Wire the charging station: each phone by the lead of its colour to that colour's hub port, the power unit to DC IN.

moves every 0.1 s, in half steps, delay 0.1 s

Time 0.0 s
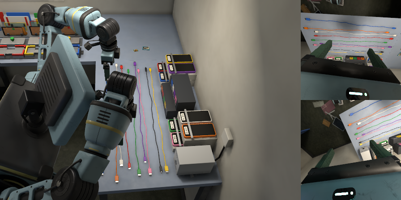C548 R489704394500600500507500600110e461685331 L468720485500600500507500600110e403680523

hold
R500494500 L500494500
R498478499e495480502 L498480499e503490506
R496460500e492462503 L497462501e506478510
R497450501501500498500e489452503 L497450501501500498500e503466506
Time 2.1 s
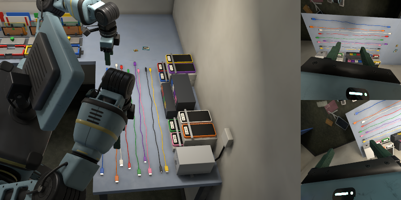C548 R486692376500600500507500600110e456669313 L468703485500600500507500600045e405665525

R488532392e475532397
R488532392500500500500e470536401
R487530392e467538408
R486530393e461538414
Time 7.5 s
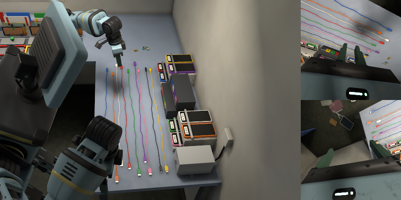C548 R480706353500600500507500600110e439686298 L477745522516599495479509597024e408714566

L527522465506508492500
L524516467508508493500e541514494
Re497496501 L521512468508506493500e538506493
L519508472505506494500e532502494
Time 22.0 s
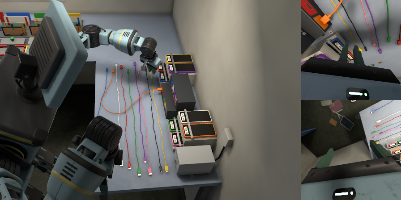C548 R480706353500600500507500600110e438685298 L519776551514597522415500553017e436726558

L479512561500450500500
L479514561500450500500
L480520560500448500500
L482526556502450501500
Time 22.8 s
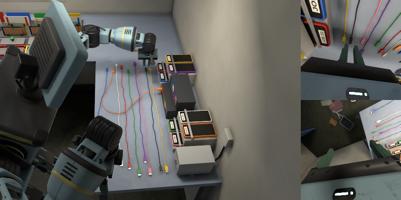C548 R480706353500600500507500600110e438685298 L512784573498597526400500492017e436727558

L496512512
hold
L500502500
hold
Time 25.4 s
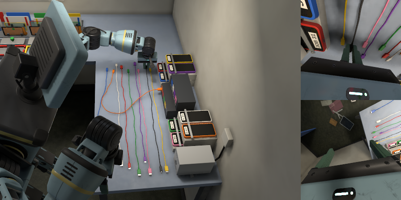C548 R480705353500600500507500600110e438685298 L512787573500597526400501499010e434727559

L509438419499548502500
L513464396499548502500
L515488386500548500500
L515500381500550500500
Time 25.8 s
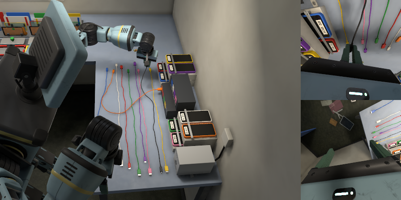C548 R480706353500600500507500600110e438685298 L514775555509597525406500533010e434725559

L515500381500550500500e527502487
L516500382499548502500
L519500381497548501500
L519500381498550499500
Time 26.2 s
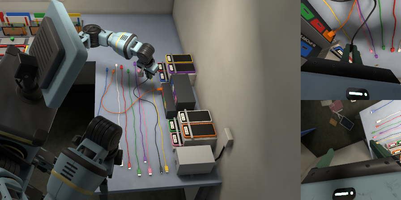C548 R480706353500600500507500600110e438685298 L517775529517597520424500565010e441727555

L518498383500550500500
L520498384500548500500e554506461
L523500383500548500500e554504458
L528512390500548500500
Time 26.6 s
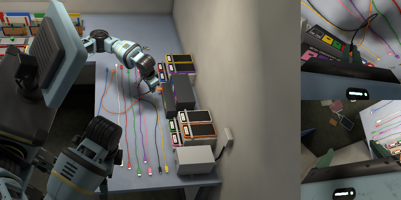C548 R480705353500600500507500600110e438685298 L521775504523596513453500588010e452729547

L533526402497546501500
L533544432497538501500
L531554462500530500500
L523550483501518498500
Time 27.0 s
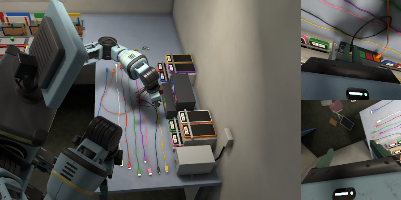C548 R480706353500600500507500600110e438685298 L528782486525597504483500599010e460733539

L516534490
L508520497500502500500
L506508501
hold
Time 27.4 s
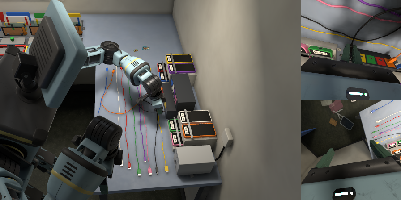C548 R480706353500600500507500600110e438685298 L531788484526597503489500599010e461736537

hold
L500500500
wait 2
L500502504499500497500
L503502508
L505502507
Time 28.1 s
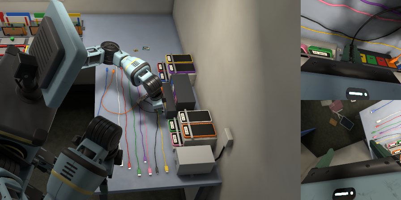C548 R480706353500600500507500600110e438685298 L531789485527596503489500599010e461736537

L510500503
L517500502
L523500503501500498500
L527502505500500496500
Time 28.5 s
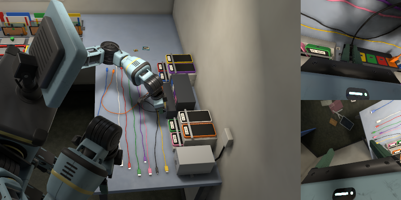C548 R480706353500600500507500600110e438685298 L534788486527596503489500599010e462736536

L529504504502500492500
L525504504
Le503494499
L512502504499498497500
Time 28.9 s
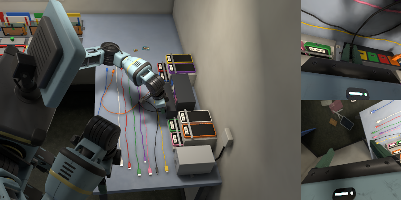C548 R479705353500600500507500600110e438685298 L535788486527596503489499599010e463736535

L501502503497498501500
L497500501499498502500
hold
L500502500
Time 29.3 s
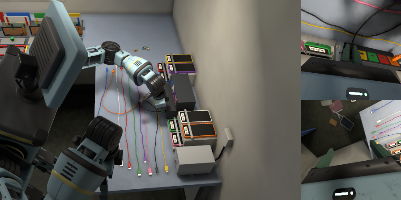C548 R480706353500600500507500600110e438685298 L535788486526597503488500599010e463735536

hold
hold
hold
L500502500500500500510
L500502500500500500507
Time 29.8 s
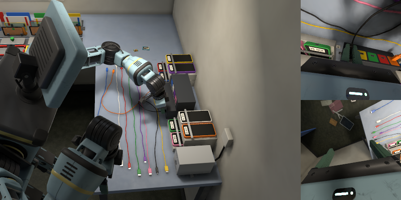C548 R480706353500600500507500600110e438685298 L535788486526596503488500599010e463735536

hold
L500498500
L498490499
L494474499
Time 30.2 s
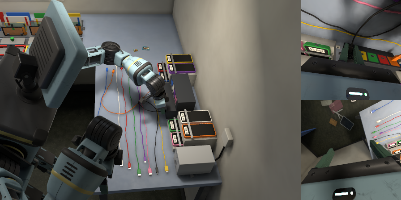C548 R480706353500600500507500600110e438685298 L535788486526596503488500599017e462735536

L489450487
L480426469499500497500
L481432436
L489466400502500496500e541488447
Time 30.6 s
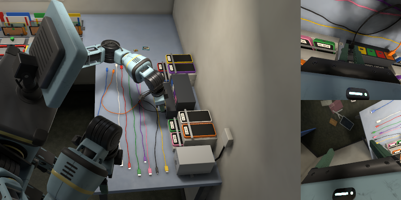C548 R480706353500600500507500600110e438685298 L532776481528596503488501599017e464731535

L499496373502500496500e554498422
L504506367e554502409
L509510370501500498483
L518506370500500496500
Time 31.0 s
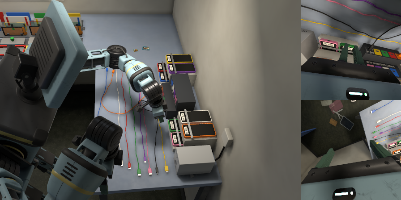C548 R480706353500600500507500600110e438685298 L531775455529596504488500599017e476731515

L525508371500500496500
L533508373500500496500
L536514379500500496500e516496378
L533524389500502496500e507496384
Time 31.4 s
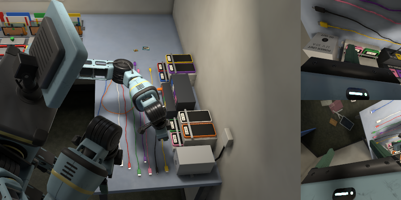C548 R480706353500600500507500600110e438685298 L537777427532595504488500599000e482732489

L523528408500502496500
L512528430
L509520457499500497500
L507514483
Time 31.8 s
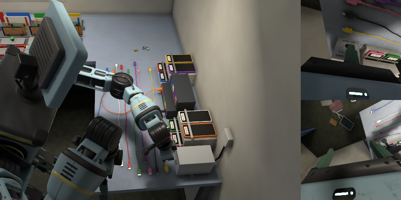C548 R480706353500600500507500600110e438685298 L541782409534594504489499599000e481733471

L505508498
hold
hold
hold
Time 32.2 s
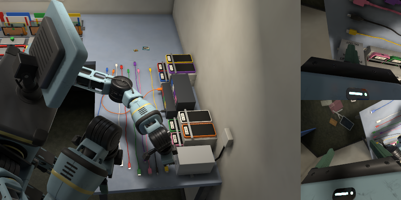C548 R480706353500600500507500600110e438685298 L542784408534594504489500599000e481733470

L502522501
L504544500
L504550500
L503542499
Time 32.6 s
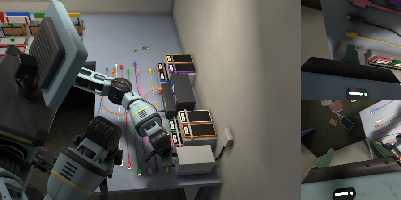C548 R480706353500600500507500600110e438685298 L542791408534594504489500599000e480737469

L500532500
L500522500
L498510499
L494504499
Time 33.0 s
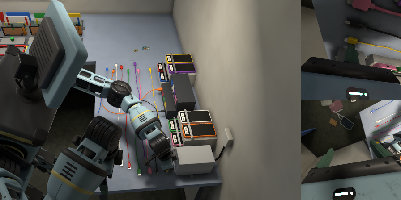C548 R480706353500600500507500600110e438685298 L542796408534594504489500599000e479739469

L489500499
L485500499
L479500498e502498513
L479500498
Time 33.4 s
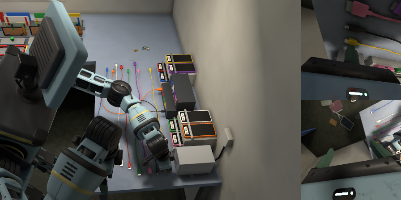C548 R480706353500600500507500600110e438685298 L539796407534594504489500599000e479739471

L481500497499500502500
L486500497
L494490499
L499480502500502500521
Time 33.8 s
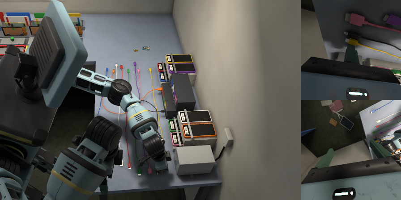C548 R480706353500600500507500600110e438685298 L536795407534594504489500599000e479739472

L502476501500516500500
L500482500499532502500
L501486498501542503500
L501488498501548503500
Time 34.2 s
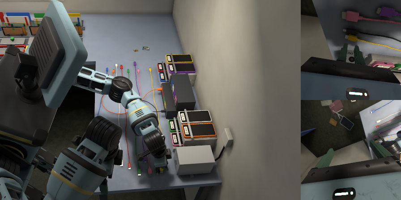C548 R480706353500600500507500600110e438685298 L536791407533594497509500600021e480738476

L501488498501552503500e504488527
L500490500500554504500
L498490499501552503500
L498488499501552503500
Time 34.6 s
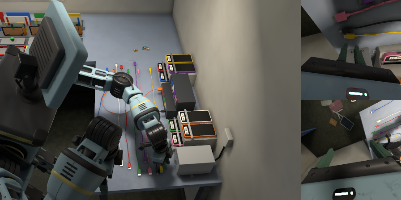C548 R480706353500600500507500600110e438685298 L536789407528595486546500589021e481736481

L497488501501552503500
L497490501501552503500
L493494501501552503500
L491494500502554501500
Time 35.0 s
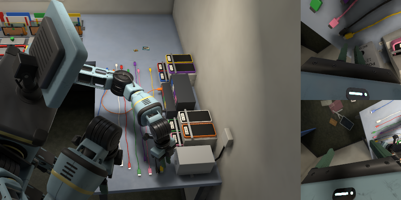C548 R480706353500600500507500600110e438685298 L535786407518596477577501564021e481736483

L488498501504554502500e502492501
L488500501504552502500e502492496
L489500499502550501500e500496496
L490502502502546501500
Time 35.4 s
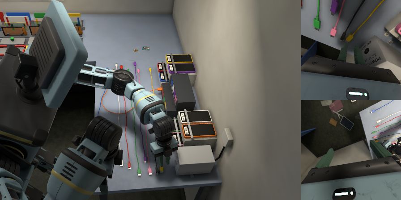C548 R480706353500600500507500600110e438685298 L533786407508596474595500531021e481734483

L492502503502536501500
L494500503502526501500
L496500500502514501500
L499502497
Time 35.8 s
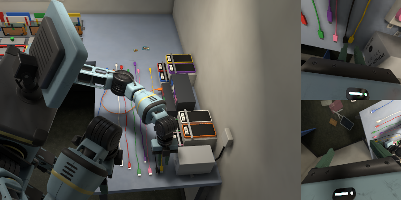C548 R480706353500600500507500600110e438685298 L531786407502597474599501510021e481734482

hold
hold
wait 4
L497500501
hold
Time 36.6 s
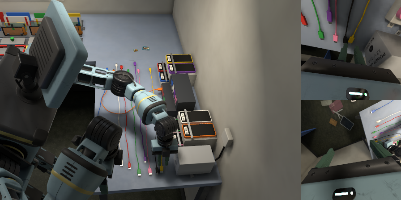C548 R480706353500600500507500600110e438685298 L531786407502597474599501511021e481734481

hold
hold
L500502487499506497500
L498504470499510497500
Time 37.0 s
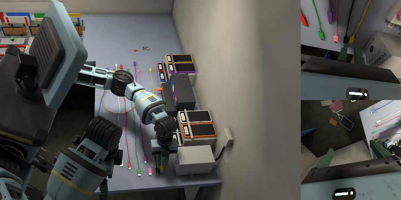C548 R480706353500600500507500600110e438685298 L531787406503597474600500509021e481735481

L493510449500516500500
L493518440500520500500
L495528457500516500500
L499532484500510500500
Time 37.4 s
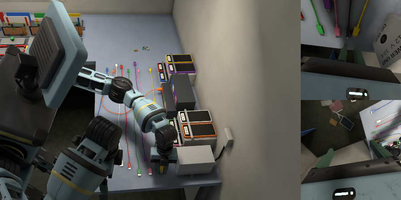C548 R480706352500600500507500600110e438685298 L530790395499597474600500497021e480736469

L500534500
L500532500501502498500
L500520500
L500508500500500500500
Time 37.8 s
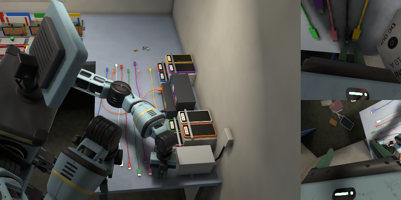C548 R480706353500600500507500600110e438685298 L530797395499597474600499494021e479739467

L502502501
L504500502
L504500513
L504500527
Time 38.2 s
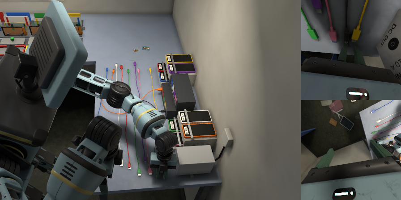C548 R480706353500600500507500600110e438685298 L530797396499597474600500494021e479739468

L503500538e507498542
L501500541
L500500538
L500502530
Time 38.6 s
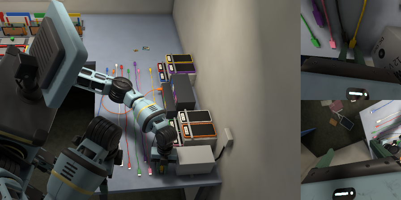C548 R480706353500600500507500600110e438685298 L531797405499597474600499495021e480739477

L501502519
L502504510
hold
L501504503500500500479
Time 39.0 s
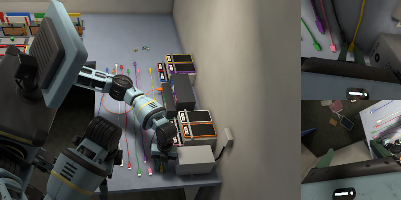C548 R480706353500600500507500600110e438685298 L531797407499597474600500495021e480739479

hold
hold
hold
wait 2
L500484500500498500500
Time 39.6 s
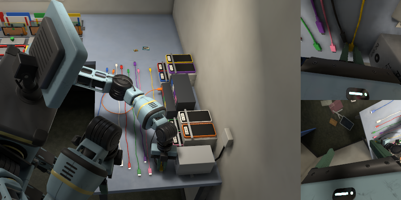C548 R480706353500600500507500600110e438685298 L531797407499596474600500495015e480739479

L499462502502492501500
L499430506500478500500
L497412519500462500500
L493418548500452500500e505460568
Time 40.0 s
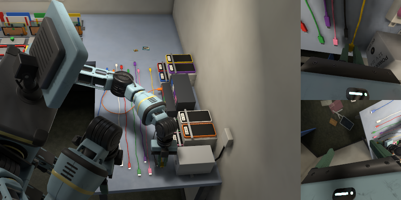C548 R480706353500600500507500600110e438685298 L531786408502597474600500506015e481736482

L490440576500448500500
L488468597499448502500
L487488606499448502500
L488498609499446502500
